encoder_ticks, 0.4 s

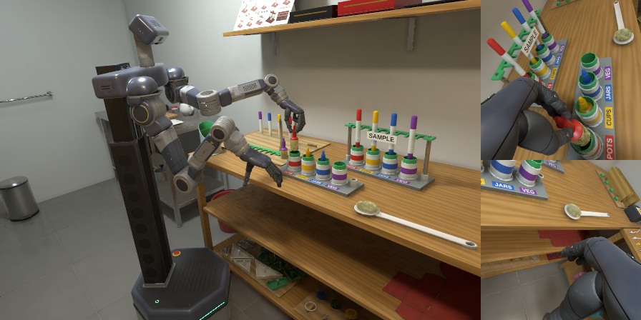R joints 12 26 15 109 10 -101 -22, 481 -322 130, 0 0 -100, 100 0 0, 96, tips 15 -12 123, 21 106 124, 4 106 125, -13 107 122, -28 104 102. L joints -47 86 81 73 -51 -76 -39, 628 39 207, -6 -20 -98, -96 26 0, 9, tips 16 -34 124, 24 -56 125, 7 -59 125, -10 -43 56, -22 -42 51. Torso joints 573. Base. Camera 520 -1315 602, -10 93 -36, 99 7 -9
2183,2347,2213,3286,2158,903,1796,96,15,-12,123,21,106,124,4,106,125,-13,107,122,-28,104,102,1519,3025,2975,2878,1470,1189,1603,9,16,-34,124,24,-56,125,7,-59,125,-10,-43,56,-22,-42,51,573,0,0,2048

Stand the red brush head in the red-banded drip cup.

2183,2347,2213,3287,2158,903,1796,96,15,-12,123,21,106,124,4,106,125,-13,107,122,-28,104,102,1498,3001,2968,2895,1474,1215,1592,0,18,-48,120,22,-49,123,6,-50,122,-10,-43,55,-22,-42,51,573,0,0,2048
